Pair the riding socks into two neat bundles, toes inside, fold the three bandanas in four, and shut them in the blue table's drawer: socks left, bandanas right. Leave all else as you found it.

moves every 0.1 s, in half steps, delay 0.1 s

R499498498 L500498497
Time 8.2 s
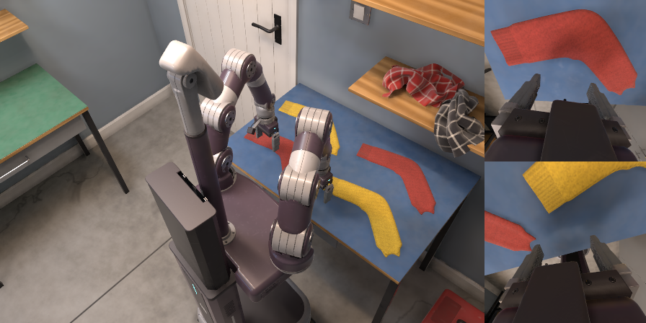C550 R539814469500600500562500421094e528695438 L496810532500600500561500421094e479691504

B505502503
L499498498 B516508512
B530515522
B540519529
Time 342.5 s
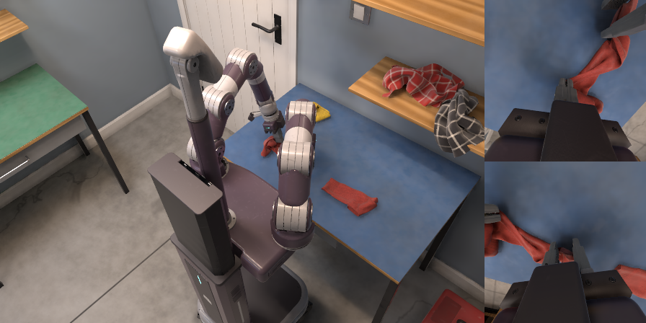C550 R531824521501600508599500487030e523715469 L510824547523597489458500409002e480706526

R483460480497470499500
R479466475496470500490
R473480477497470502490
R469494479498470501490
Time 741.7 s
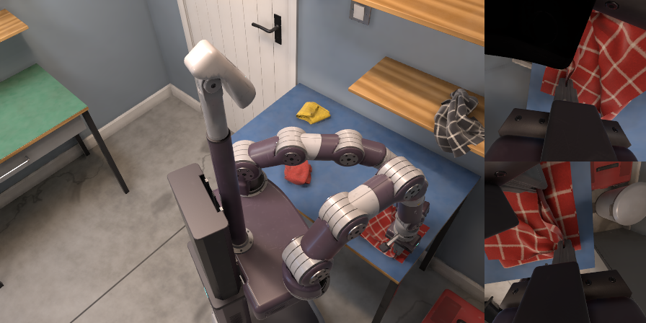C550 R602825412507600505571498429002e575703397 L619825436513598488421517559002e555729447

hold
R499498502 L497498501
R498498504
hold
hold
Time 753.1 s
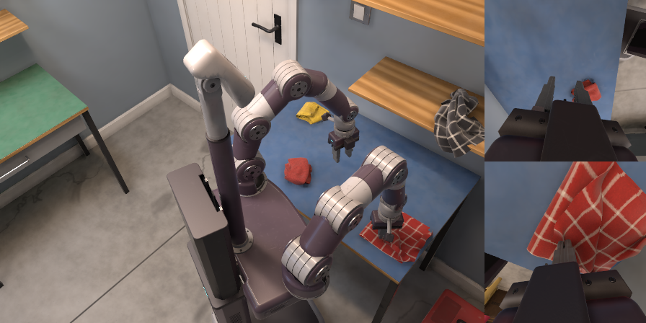C550 R593828429502600502600498500002e569707409 L563787488505600500409504458040e516680468

hold
hold
R501490498
R503480499
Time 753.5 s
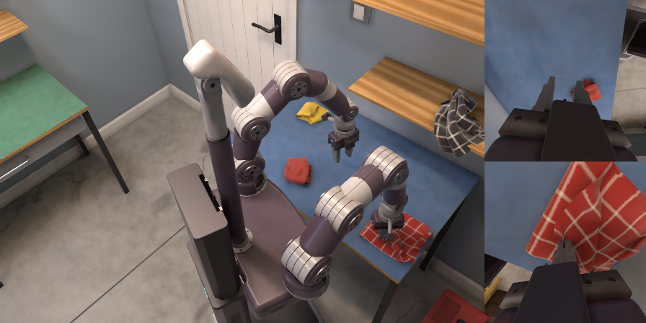C550 R593828429502600502600498500002e569707409 L563787488505600500409504458040e516681468

R507468499
R510460498499500502500
R512458499
R516460499
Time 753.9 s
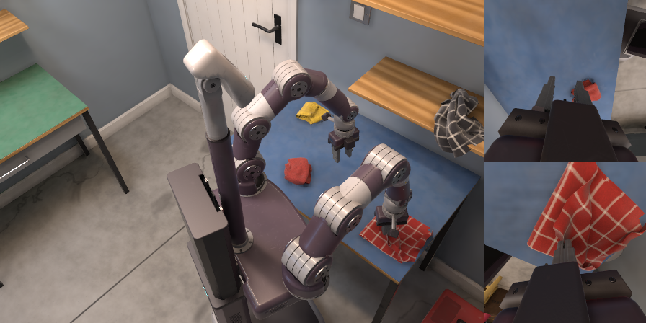C550 R596820429502600502600498500002e568702407 L563787488505600500409504458040e516680468

R521462499
R525466500
R525470500502500501500
R522476500
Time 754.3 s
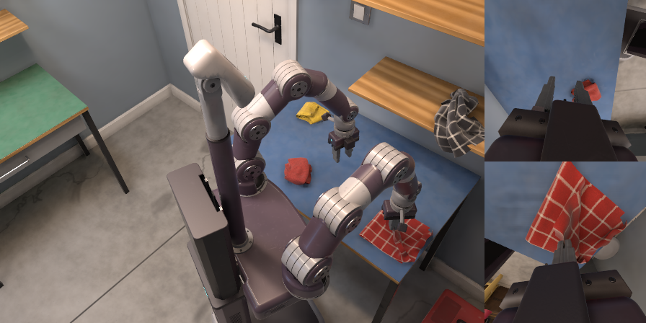C550 R601813430501600502600499500002e568698404 L563787488505600500409504458040e516680468

R520482501500500500500
R513488500
R505494498
hold
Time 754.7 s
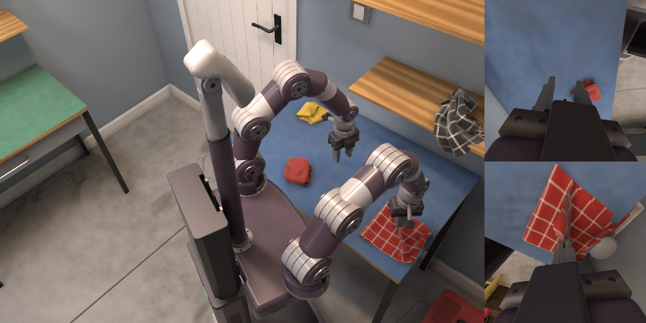C550 R604810430501600502600499500002e569698403 L563787488505600500409504458040e516680468

hold
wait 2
R508492502
R520486501
R529486501
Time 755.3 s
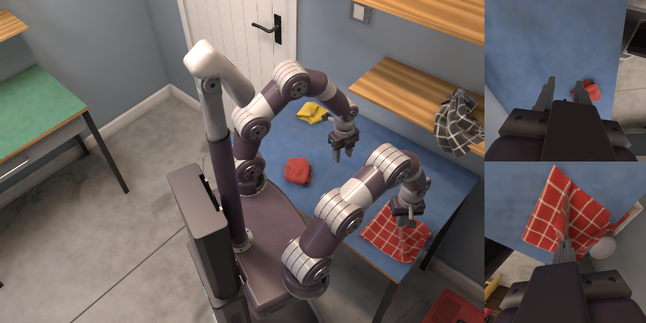C550 R606809430501600502600499500002e569698403 L563787488505600500409504458040e516680468

R536490501
R542496502
R544504503
R540512501
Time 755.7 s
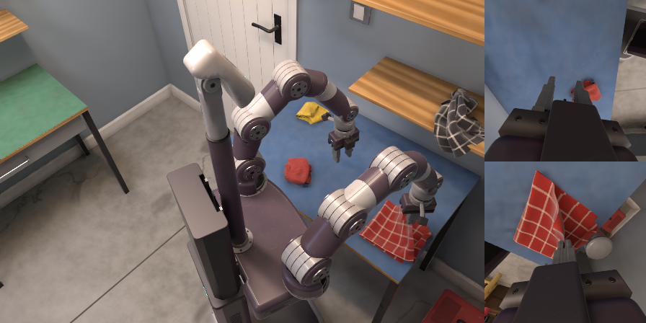C550 R615808431500600502600500500002e573702402 L563787488505600500409504458040e516680468

R538518500
R532526499
R527530500
R524534501500500500500
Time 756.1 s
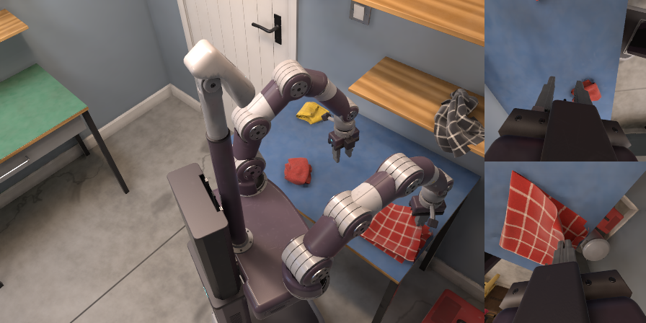C550 R623814431500600502600500500002e578710403 L563787488505600500409504458040e516680468

R521536499
R514536498
R509532500
R504524500
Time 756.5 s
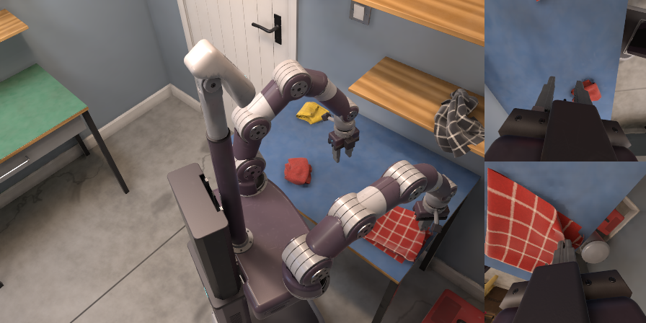C550 R627822431500600501600500500002e582718404 L563787488505600500409504458040e516680468

R500516500
R500508500
hold
hold
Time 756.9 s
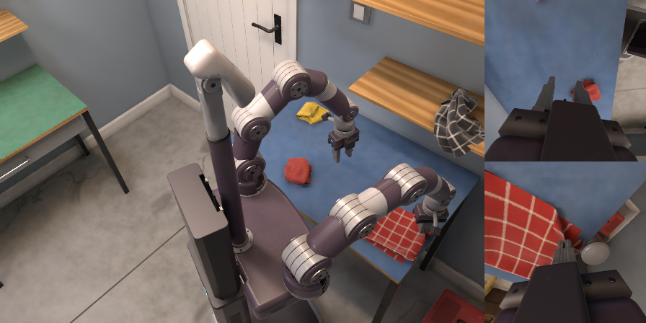C550 R627825431500600502600500500002e583720404 L563787488505600500409504458040e516680468

hold
R503498499500500500514
R507498499500500500523
R513498498
R516498499
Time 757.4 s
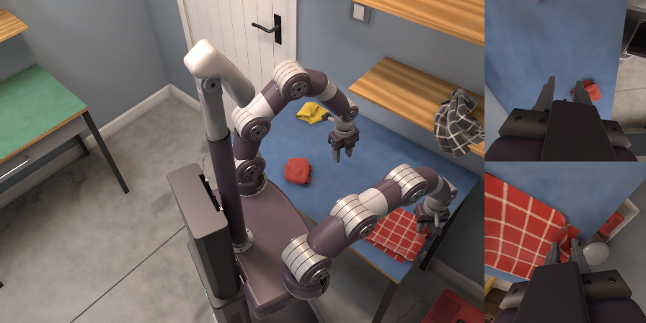C550 R629825431500600501600500500025e583721404 L563787488505600500409504458040e516680468

R519500499
R522502498
R526504498
R527504500500500500504
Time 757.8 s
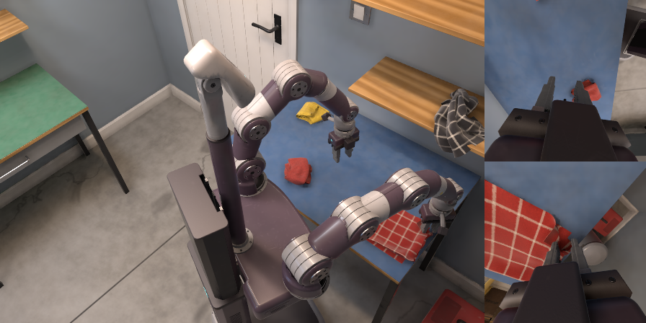C550 R634825431500600501600500500025e586725403 L563787488505600500409504458040e516680468

R516504499
R504500500501500498497
hold
hold
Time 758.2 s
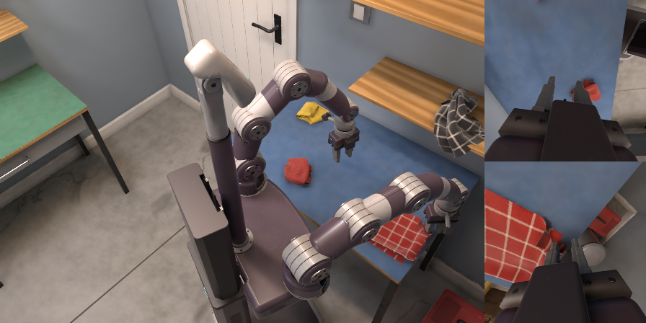C550 R636826431500600502600500500026e586728403 L563787488505600500409504458040e516680468

hold
hold
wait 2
R498482499500500500505
R498462499500498500504
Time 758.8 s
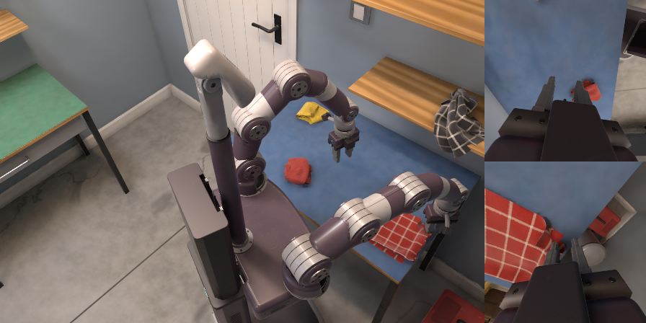C550 R636825431500600502600500500028e586727403 L563787488505600500409504458040e516680468

R499446497502496501500
R497438494502494501500
R493438487504488500500
R489440478504482500500
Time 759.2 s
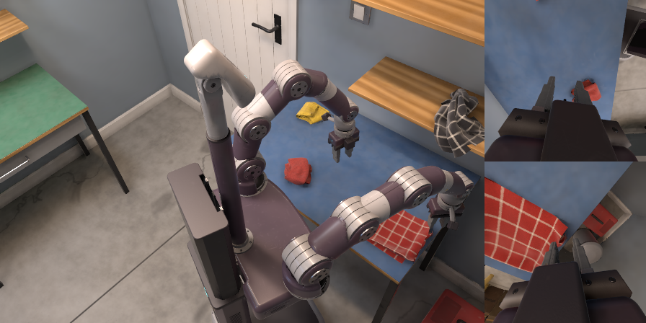C550 R636813430500600504600500506030e584717401 L563787488505600500409504458040e516680468

R485442465504480500500
R481446454505480503500
R479454449505482503500
R479462449504486502500
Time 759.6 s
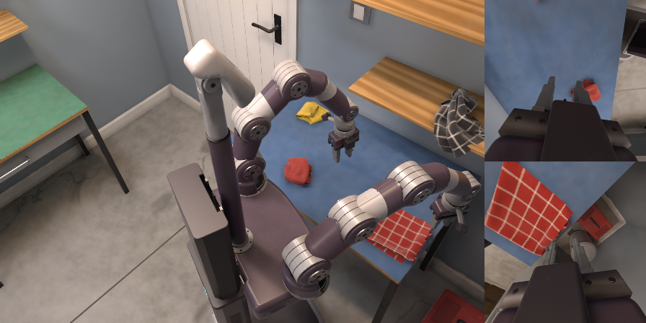C550 R632801421499600507598499520030e581704394 L563787488505600500409504458040e516680468

R482472457502490501500
R487482468502492501500
R492490485
hold
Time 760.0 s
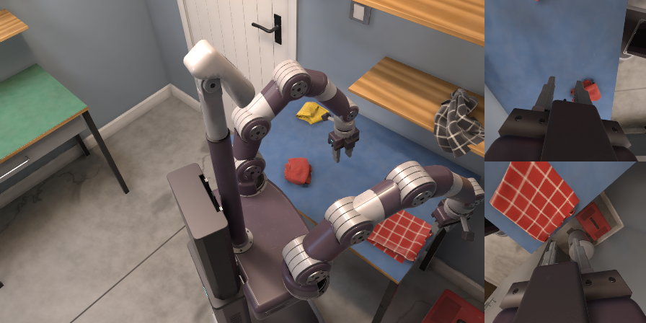C550 R630797414498600509597499526030e578699389 L563787488505600500409504458040e516680468

R498498499
hold
L496498500
L485498508497492501500
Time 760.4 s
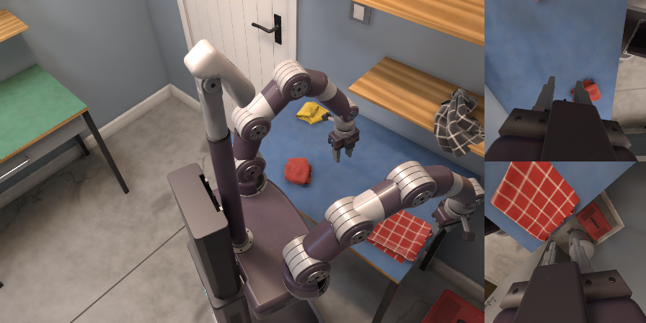C550 R630797414498600509597500526030e578699389 L563787488505600500409504458040e515680468

L474500516497484501505
L462502525495478502500
R498498499 L453504530494472503500
L450508530493470505497
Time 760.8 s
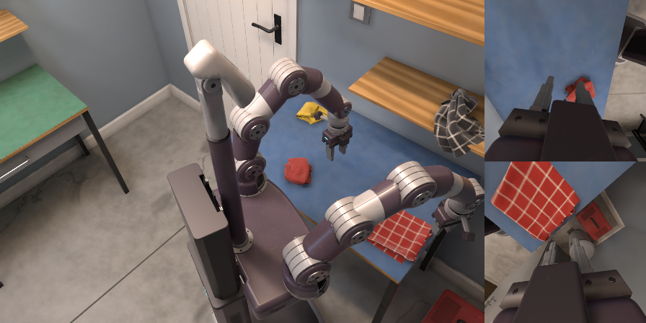C550 R630797414498600509597500525030e578699389 L556788493504600497417501444045e512680472

L453512530493470505500
L455514531494470503500
L456516529494470503500
L457520527493468505500
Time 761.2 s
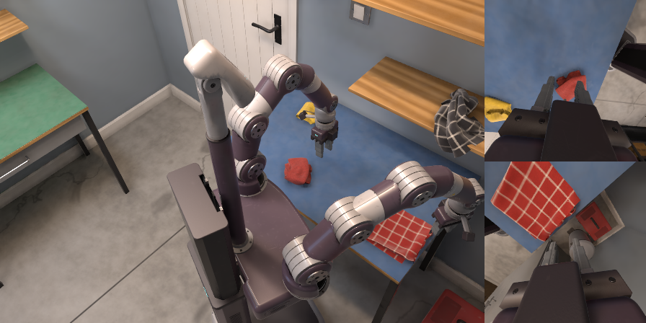C550 R630797414498600509597500525030e578699389 L546791500502600491432495427042e510681477

L459522526495468506503
L464522526495470506500
L465524524494470503500
L466526525494470503500
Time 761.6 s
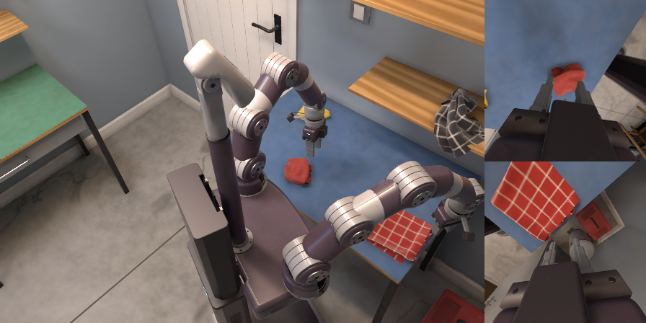C550 R630797414498600509597500525030e578699389 L539796505501599487449489415045e509683482

L469528525494470503500
L470528523493470505500
L472530524493470505504
L475536523494470503500
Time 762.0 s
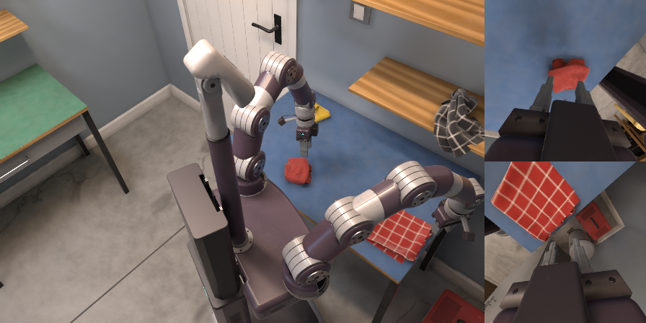C550 R630797414498600509597500525030e578699389 L531803511502598480473482405049e508688492

L476544519492470503497
L481546515493472501500
L485546512493476501500
L488536510495482502500
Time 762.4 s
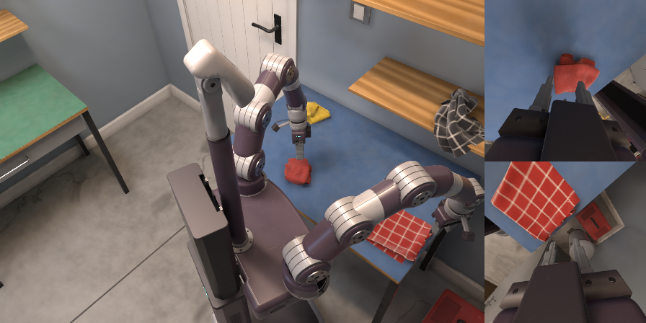C550 R630797414498600509597500525030e578699389 L527813515506597475494475403046e508696501

L490524506497488501500
L495510502500494500500
hold
hold
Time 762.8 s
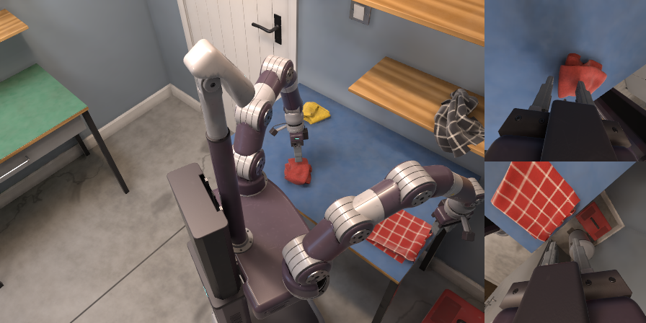C550 R630797414498600509597500525030e578699389 L526817516507596474499474403046e507699504

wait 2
L498502499
L499506497
L497508496
L496508498
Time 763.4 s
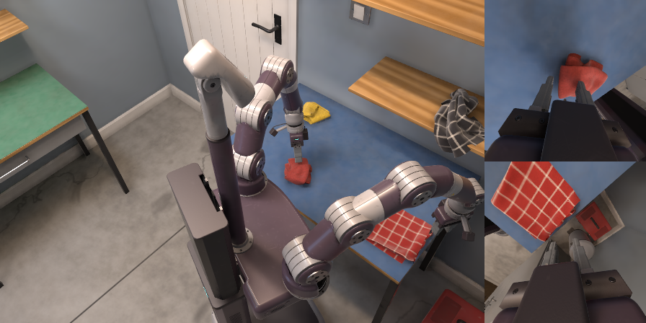C550 R630797414498600509597500525030e578699389 L526818516507596474499474403046e508700504

L496510498
L497510496
L497510496500498500500
L497508496
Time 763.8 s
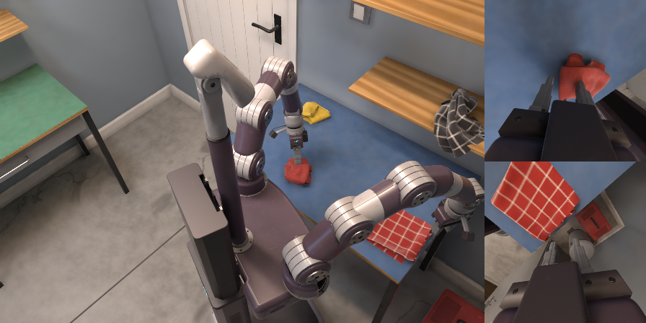C550 R630797414498600509597500525030e578699389 L526820515507596474499474403046e508702505

L497508496
L497510496
L499510497502500501500
L498510499
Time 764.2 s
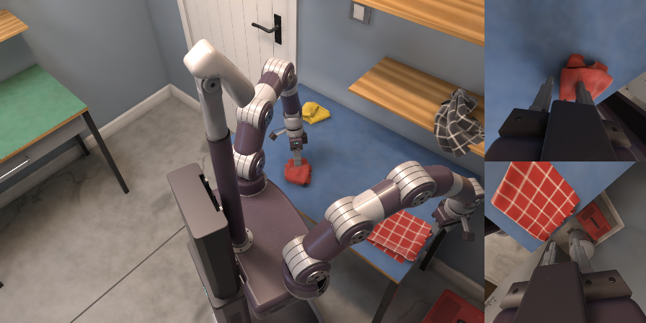C550 R630797414498600509597500525030e578699389 L526823515507596474500474404046e509704506

L496508498
L496508498
hold
hold
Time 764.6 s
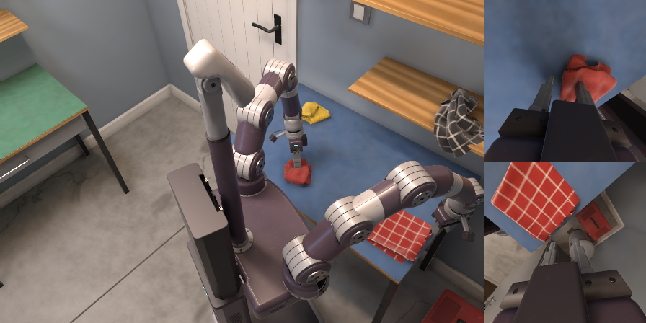C550 R630797414498600509597500525030e578699389 L525825515507596474500474403046e509705506

L499500497
hold
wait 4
L499502497
hold
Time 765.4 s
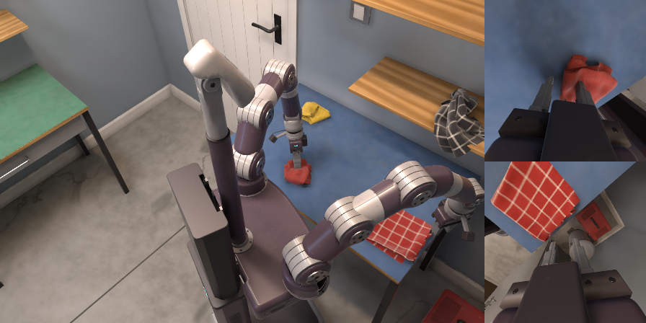C550 R630797414498600509597500525030e578699389 L525825515507596474500474403046e509705506

hold
L498500499
L498502499
L499502497
L499502497500500500493
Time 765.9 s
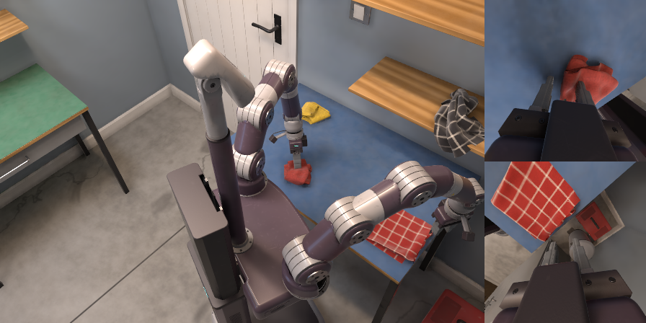C550 R630797414498600509597500525030e578699389 L526826515507596474500474403046e509706507

L499502493
L498502490501500498485
L498502490
L499502493502500501492
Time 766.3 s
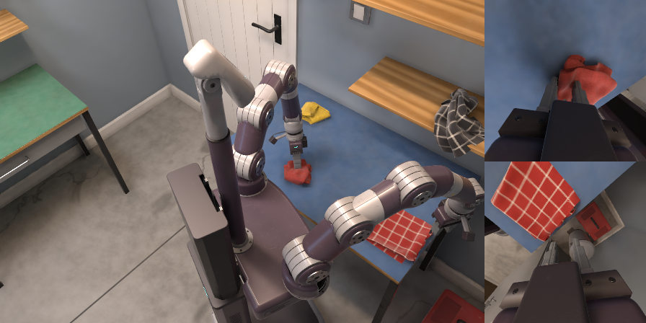C550 R630797414498600509597500525030e578699389 L525826513508596474500474403031e509706506

L499502493
L499504493500500500490
L498504490500500500490
L497502492502500501493
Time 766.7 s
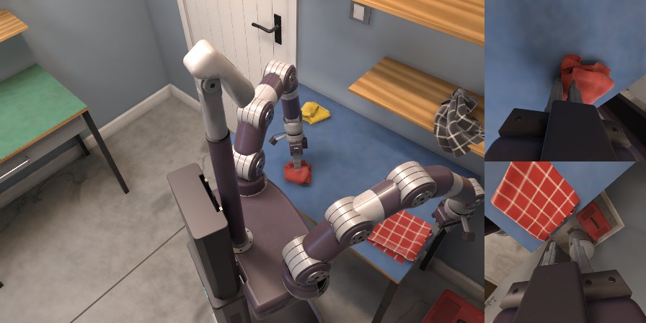C550 R630797414498600509597500525030e578699389 L526826512507596474500474403014e509705506

L498504490
L498504490
L498504490
L497504489
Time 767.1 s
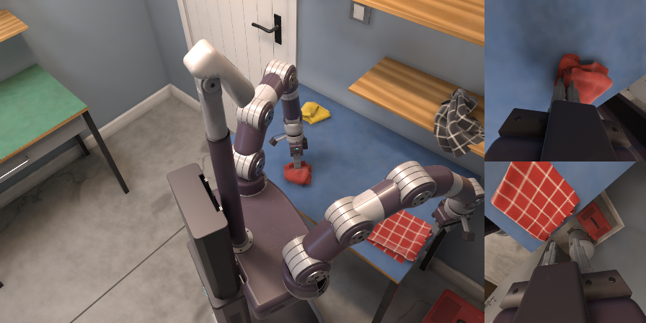C550 R630797414498600509597500525030e578699389 L526826511507597475500475403008e510705505

L498502490
hold
L498502495
hold
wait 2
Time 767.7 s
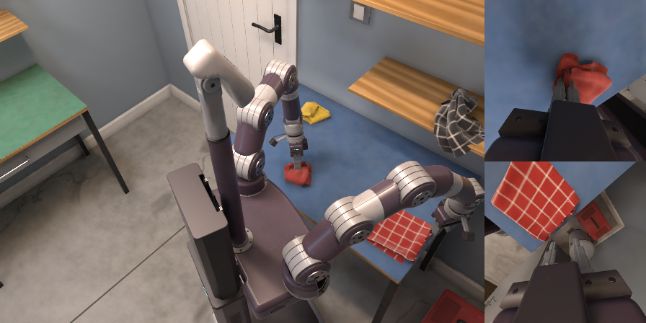C550 R630797414498600509597500525030e578699389 L526825510507597475500475403007e510704504

L498502499500500500500
L498504504503500499510
L499504506505500498500
L498502508507500499512
L497500510509500500500
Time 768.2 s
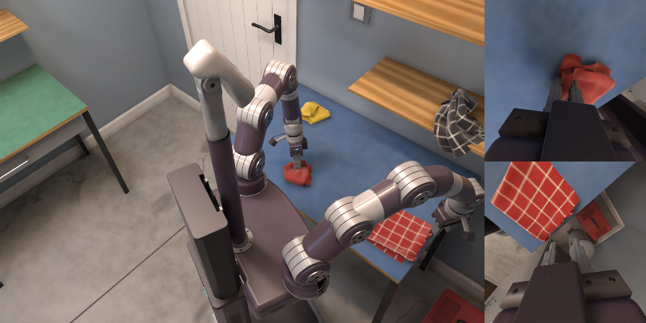C550 R630797414498600509597500525030e578699389 L525826512508597478500478402029e509704504

L500500509508502502511
L500500509509502500500
L499500506507500499507
L498498504
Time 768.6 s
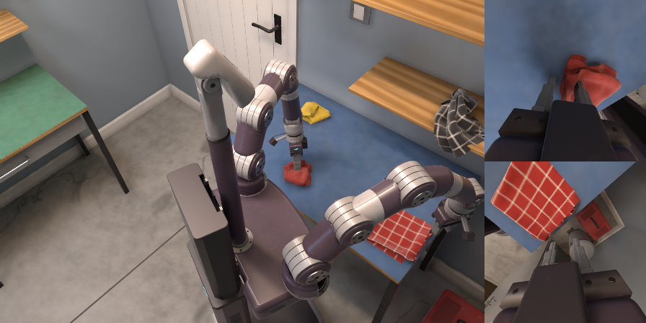C550 R630797414498600509597500525030e578699389 L525825514507598483500483401047e509704503

L500498500497500501504
L499496497491500500500
L497494496487500500500
L499492497484500501500
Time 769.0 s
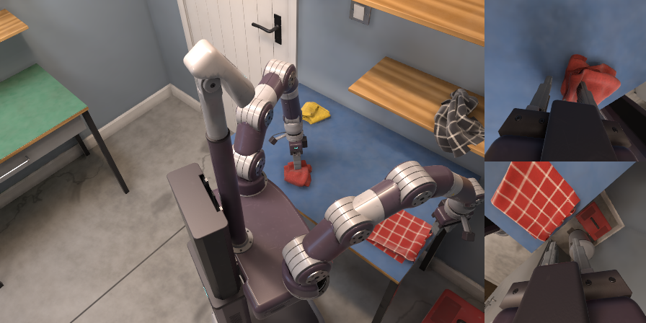C550 R630797414498600509597500525030e578699389 L525825514507597478500477403051e509704505

L500492496487500500503
L500494496489500499500
L499494497493500501500
L499496497496500500500
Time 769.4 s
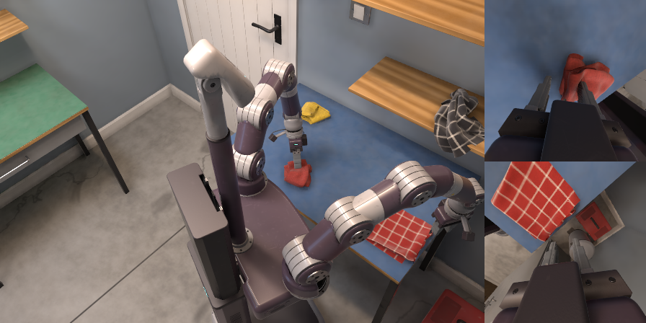C550 R630797414498600509597500525030e578699389 L525824514507595469500469405054e509705507

hold
hold
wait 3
L497494496503500499500
L499490493
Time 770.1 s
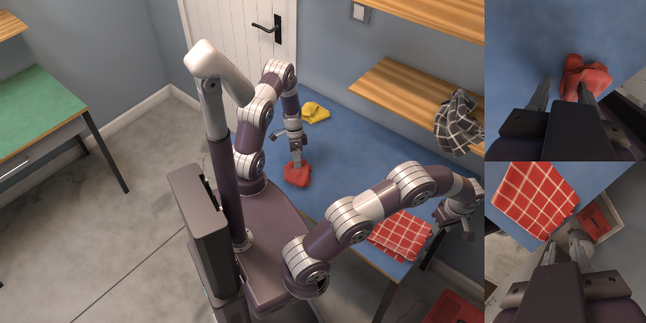C550 R630797414498600509597500525030e578699389 L525823514507595469500469405054e508705507

L499494488502500501500
L498502486502500501500
L498508490
L498510495
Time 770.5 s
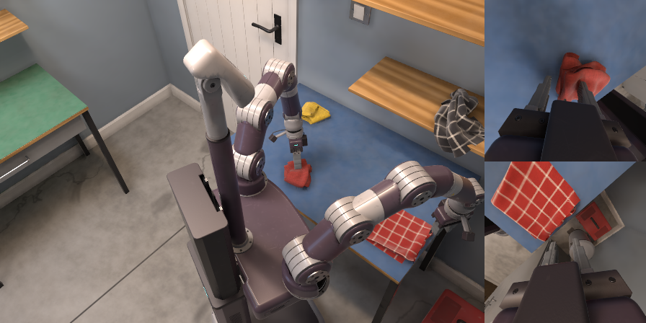C550 R630797414498600509597500525030e578699389 L525823511507595470500470405054e509704506

L498510499
L498508499
hold
hold
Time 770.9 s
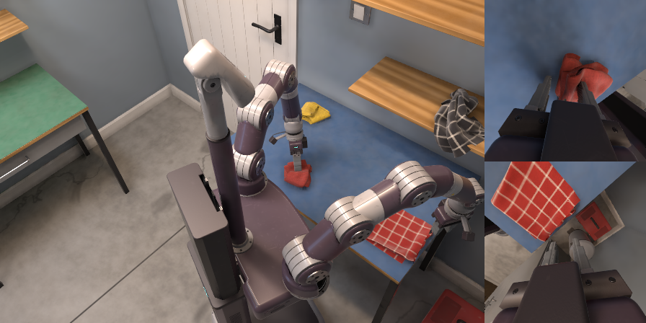C550 R630797414498600509597500525030e578699389 L525825511507595470500470405054e509706506

hold
L498500499
L498502499
hold
L501502498
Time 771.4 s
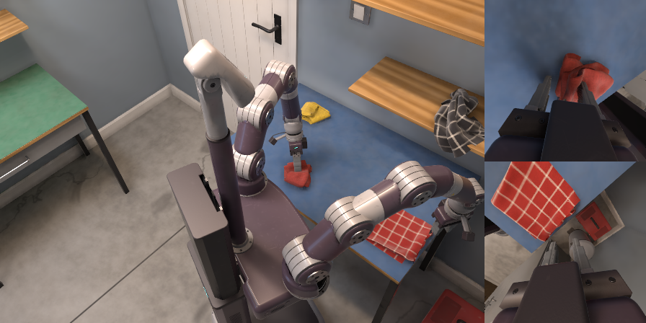C550 R630797414498600509597500525030e578699389 L525826511507595470500470405054e509706507

L501504498
hold
L498502499
hold
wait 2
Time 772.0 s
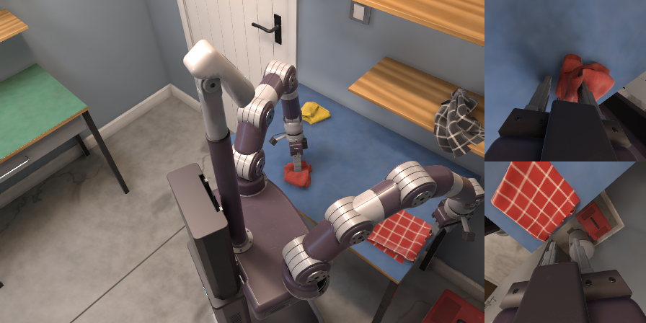C550 R630797414498600509597500525030e578699389 L526826511507595470500470405054e510707507

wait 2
L497502496500500500496
L498502495497500501500
L497502492496500500495
L499500493494500499500
L499500493494500499496
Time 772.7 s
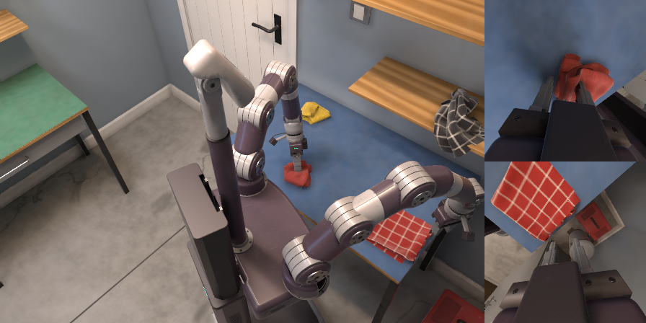C550 R630797414498600509597500525030e578699389 L525826511507595468500468405045e509707507

L499502493493500501500
L498500495491500500495
L497502492491500500500
L499500493491500500496
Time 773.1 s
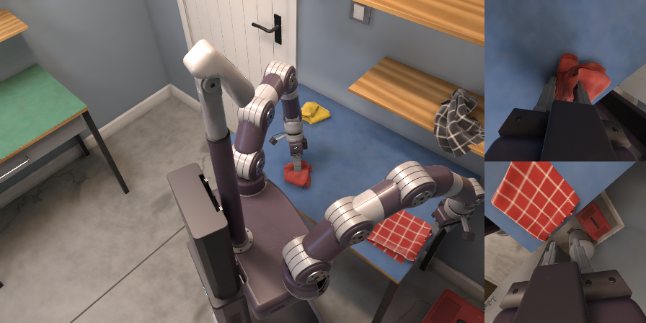C550 R630797414498600509597500525030e578699389 L525826510507592462500462407037e509709509

L498502490489500499500
L499502493489500499495
L498500490487500500500
L498500490486500502495
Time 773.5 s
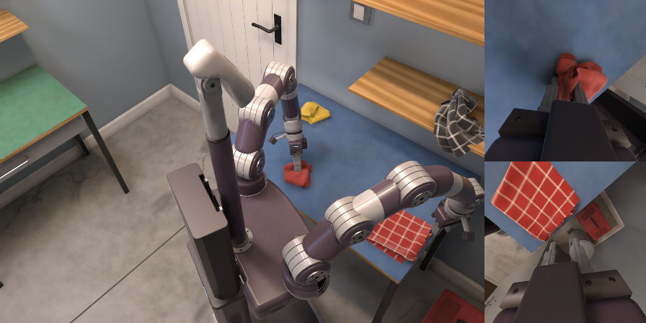C550 R630797414498600509597500525030e578699389 L525826509507589455500455411029e509711511

L500502491484500501500
L499500493482500500495
L498500490485500499500
L498500490489500499495
